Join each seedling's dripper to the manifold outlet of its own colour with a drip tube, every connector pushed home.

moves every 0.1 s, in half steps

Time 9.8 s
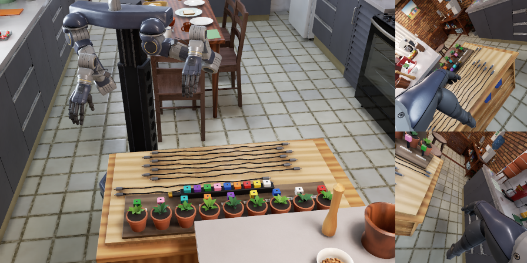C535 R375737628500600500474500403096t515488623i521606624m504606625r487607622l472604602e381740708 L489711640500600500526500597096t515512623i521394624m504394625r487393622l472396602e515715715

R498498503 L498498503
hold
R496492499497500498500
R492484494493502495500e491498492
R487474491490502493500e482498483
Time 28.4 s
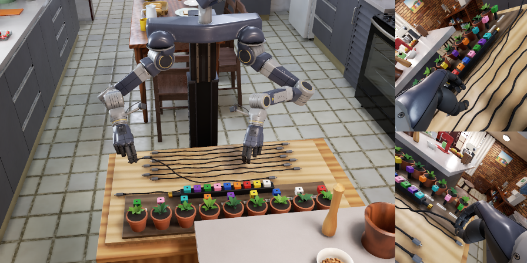C535 R437741557517597481523477405007t515536624i523558625m506558625r490543556l478542550e398731657 L549759576497600497526504597026t515474624i524433625m506433625r490460566l478461559e617726652

R553414514483488486500e500492490
R554414513483488486500e500490486
R555412511483488486500e499486480
R553412507485490487500e499478473
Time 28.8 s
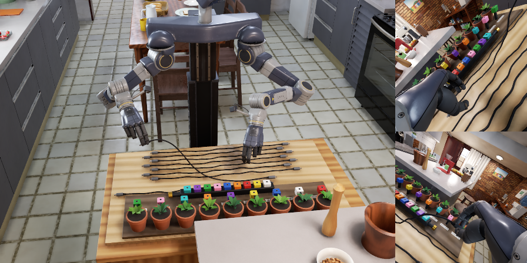C535 R449722559529591471528463411007t515536624i523558625m506558625r490543556l478542550e397729655 L549759576497600497526504597026t515474624i524433625m506433625r490460566l478461559e617726652

R553412504487492487500
R550410500486492488500
R552410499488492489500
R553410497488492489500e505456457
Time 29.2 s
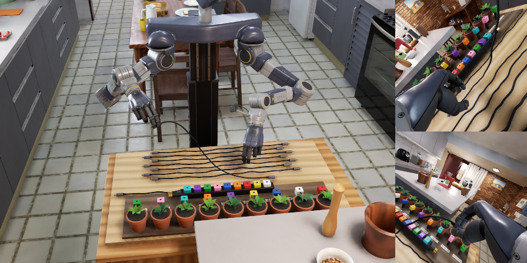C535 R459705559537586465529453417007t515536624i523558625m506558625r490543556l478542550e398722646 L549759576497600497526504597026t515474624i524433625m506433625r490460566l478461559e617726652

R553412497488492489500
R550412498487492491500
R550410498487492491500
R551410496488492489500
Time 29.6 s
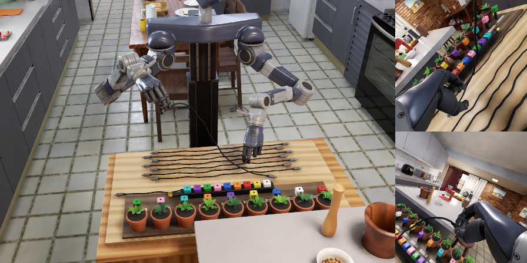C535 R472682557546579459531443424007t515536624i523558625m506558625r490543556l478542550e401713637 L549759576497600497526504597026t515474624i524433625m506433625r490460566l478461559e617726652

R551410496488492489500e520452460
R553410497488492489500
R552412499488494492500
R549416499488494492500
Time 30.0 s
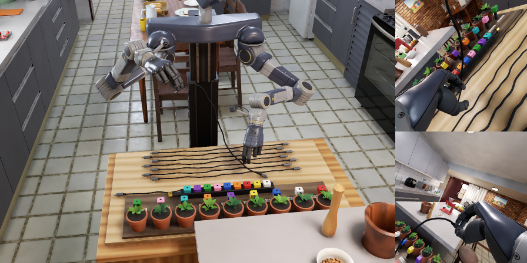C535 R483663556554572456531435431007t515536624i523558625m506558625r490543556l478542550e406702628 L549759576497600497526504597026t515474624i524433625m506433625r490460566l478461559e617726652

R546420497490494490500
R538432497493496493500e527456475
R529446500
R518464502
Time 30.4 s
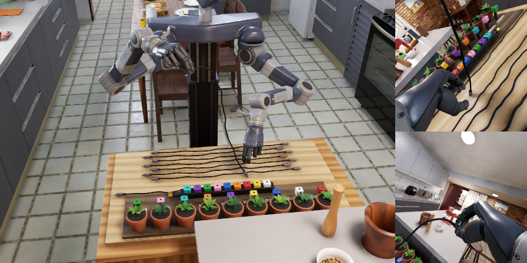C535 R492648555559567454530430435007t515536624i523558625m506558625r490543556l478542550e411692623 L549759576497600497526504597026t515474624i524433625m506433625r490460566l478461559e617726653

R511480502498500499500
hold
hold
hold
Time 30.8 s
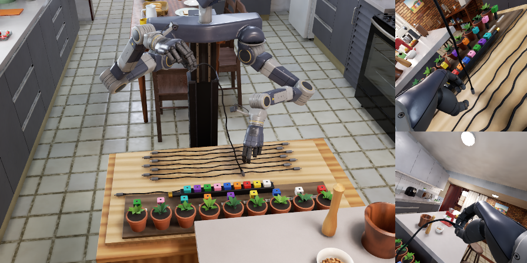C535 R494646555559567454530429436007t515536624i523558625m506558625r490543556l478542550e413690622 L549759576497600497526504597026t515474624i524433625m506433625r490460566l478461559e617726653

hold
hold
R501498503
hold
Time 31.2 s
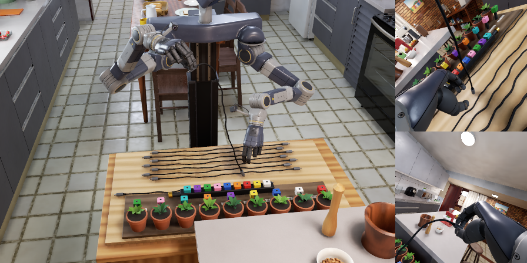C535 R493646555559567454530429436007t515536624i523558625m506558625r490543556l478542550e413690622 L549759576497600497526504597026t515474624i524433625m506433625r490460566l478461559e617726653

hold
L499508494
L499518487
L497530479
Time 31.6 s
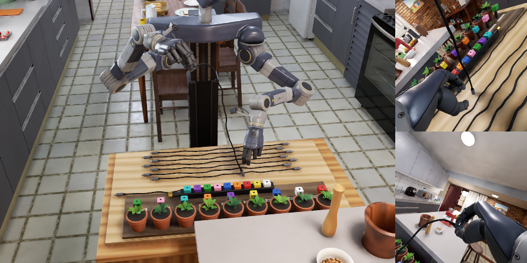C535 R494646554559567454530429436007t515536624i523558625m506558625r490543556l478542550e413690622 L549761574497600497526504597026t515474624i524433625m506433625r490460566l478461559e616727652

L498538474
L497532479
L500520486
L500510493499498502500
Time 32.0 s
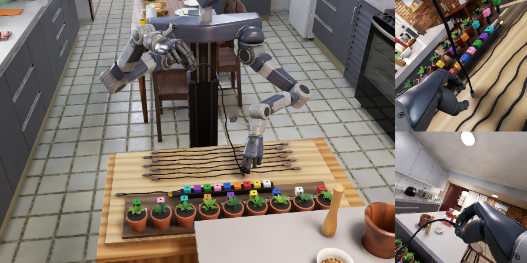C535 R493646554559567454530429436007t515536624i523558625m506558625r490543556l478542550e413690622 L549767569497600497526504597026t515474624i524433625m506433625r490460566l478461559e613729651

hold
hold
hold
L495498504
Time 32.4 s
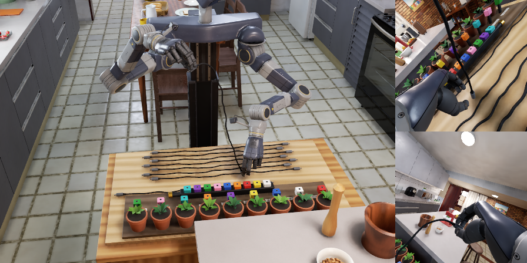C535 R494646555559567454530429436007t515536624i523558625m506558625r490543556l478542550e413690622 L549768569496600497525504597026t515474624i524433625m506433625r490460566l478461559e613730651

L489500505
L483502508
L479502510t500499500i500501500
L477502509t500494499i500503499m500502499r500500499l501499499
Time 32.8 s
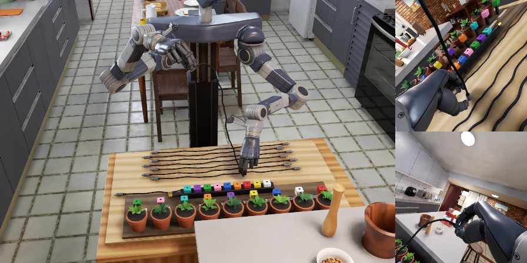C535 R493646554559567454530429436007t515536624i523558625m506558625r490543556l478542550e413690622 L545769570496600497525504597025t515473624i524434625m506433625r490460566l478461559e612730650

L480504508t500498500i500501500m500502500r500500501l501500500
L486502507t500496500i500502500m500502500r499500500e497496491
L492500504498500499500t500501500i500499500m500499500r500500501l500500501
Lm501500500
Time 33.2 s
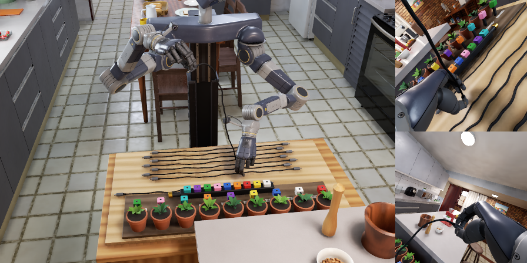C535 R493646554559567454530429436007t515536624i523558625m506558625r490543556l478542550e413690622 L542769571497600496525505597020t515470624i524435625m506434625r490460566l479461559e611730648

Lt500502500i500499500
Lm500501500
Lt500496500i500504500m500505500
hold
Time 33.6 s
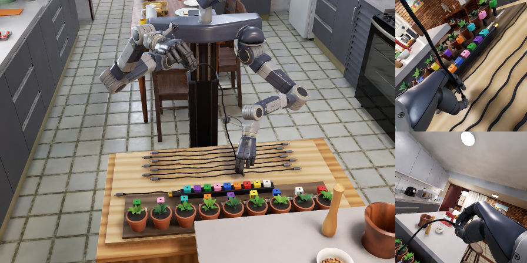C535 R493646554559567454530429436007t515536624i523558625m506558625r490543556l478542550e413690622 L542769571497600496525505597020t515471624i524435625m507436625r490460566l479461560e611730648

Lt500496500i500504500m500505500
Lt500496500i500504500m500505500
Li500504500m500505500
Lt500496500i500504500m500505500
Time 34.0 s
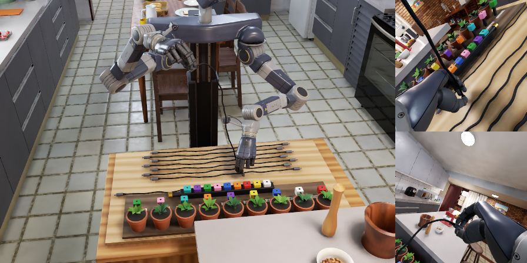C535 R493646554559567454530429436007t515536624i523558625m506558625r490543556l478542550e413690622 L542769571496600496525505597007t515465624i524441625m507443625r490460566l479461560e611730648

Lt500496500i500504500m500505500
Lt500496500i500504500m500505500
Lt500501500i500505500m499500500
Li500505500
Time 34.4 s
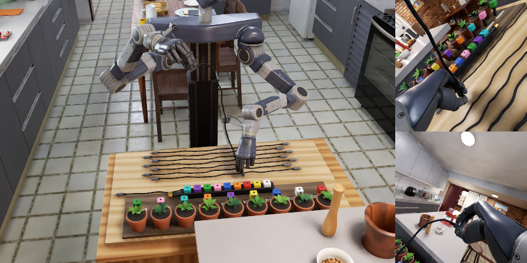C535 R493646554559567454530429436007t515536624i523558625m506558625r490543556l478542550e413690622 L542769571496600496525505597003t515464625i524447625m506445626r490460566l479461560e611730648

Li500505500
Li500505500
Lt500497499i499501499m500501499
Lt500492498i499502498m500504498r500500498l500500499
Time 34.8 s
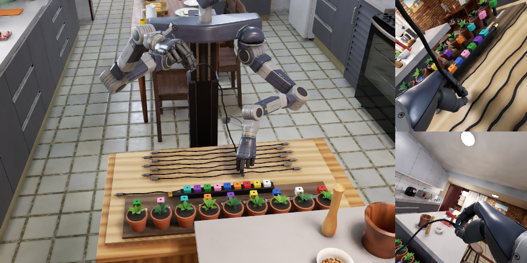C535 R493646554559567454530429436007t515536624i523558625m506558625r490543556l478542550e413690622 L542769571497600496525505597001t515465624i523452625m506445625r490460566l479461560e611730648

Lr500500497l500500497
Lm500503499r500500497
Lt500494498r500500497l501500497
Ll501499498
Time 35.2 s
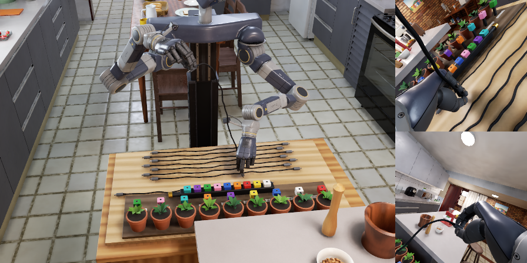C535 R493646554559567454530429436007t515536624i523558625m506558625r490543556l478542550e413690622 L542769571497600496525505597001t515465624i523453625m506446625r490460562l479461556e611730648

Lr500499498
Lt500493499l500499499
hold
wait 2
R493512503503500499500 L499492502
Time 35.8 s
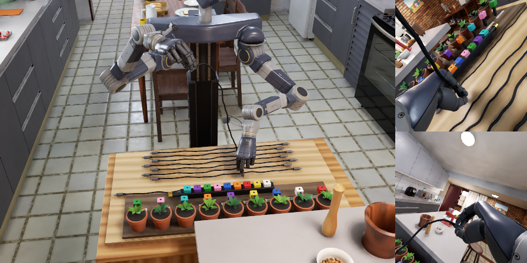C535 R493646554559567454530429436007t515536624i523558625m506558625r490543556l478542550e413690622 L542769571497600496525505597000t515465625i523453624m506446625r490459561l479460555e611730648

R486530503507500497500 L501480503t500492498i500500499m500504499r500500499
R476554503513500495500 L506462502497500501500
R466574504519500494500e479558520 L516448501493500500500
R461588505522500493500e478562526 L530436499487498501500
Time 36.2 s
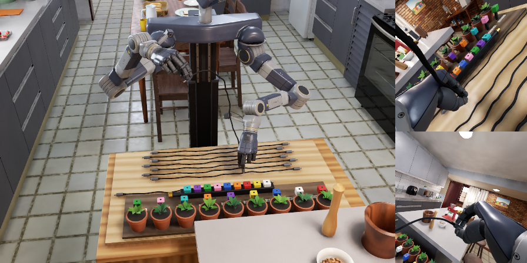C535 R489657555561568460527435429007t515536624i523558625m506558625r490543556l478542550e410699625 L544762570496600494525507597000t515465625i523454624m506446626r490459560l479460555e612728648

R461592505522498493500e480566530 L540428498483496503500
R465594505522498493500e483566532 L547424498481496504500
R468594505522500493500 L550424498478496504500
R475596505522500493500 L546422497478496504500
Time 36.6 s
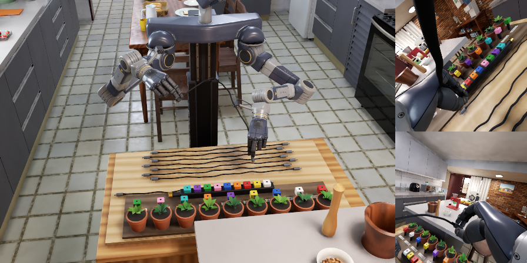C535 R481678556565570472524445420007t515536624i523558625m506558625r490543556l478542550e406714632 L553746569494598479522522595000t515465625i523454624m506446626r490459560l479460555e619725654

R484600506523500491500 L537420496479496503500e521482519
R489602505524500492500 L527416496479496503500e518476510
R491602506524500492500 L519412496479494503500e513476502
R495600507524500492500 L515412496479494503500e509478497
